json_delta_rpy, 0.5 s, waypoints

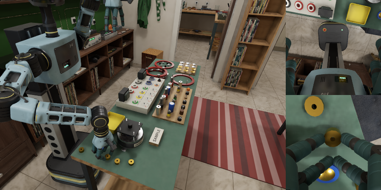R 458 -374 33, 0 0 -100, -56 -83 0, 19, tips 18 -18 131, 19 17 131, -19 7 128, -19 -7 128. L 412 0 510, 0 0 -100, 0 -100 0, 112, tips 19 66 131, 19 -66 131, -19 -66 131, -19 66 131. Base. Camera 702 -811 680, -14 82 -56, 98 19 3

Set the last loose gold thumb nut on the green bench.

{"right": {"position": {"x": -1.0, "y": -0.9, "z": -18.9}, "rotation": {"roll": -0.1, "pitch": -0.2, "yaw": 0.0}, "grip": 0.03, "thumb": {"thumb_x": 1.0, "thumb_y": 7.5, "thumb_z": -2.5}, "index": {"index_x": -1.0, "index_y": -14.0, "index_z": -5.0}, "middle": {"middle_x": 0.0, "middle_y": -4.0, "middle_z": -2.0}, "ring": {"ring_x": 0.0, "ring_y": 5.4, "ring_z": -1.2}}, "left": {"position": {"x": -0.5, "y": 0.1, "z": 0.2}, "rotation": {"roll": 0.0, "pitch": -0.1, "yaw": 0.0}}}
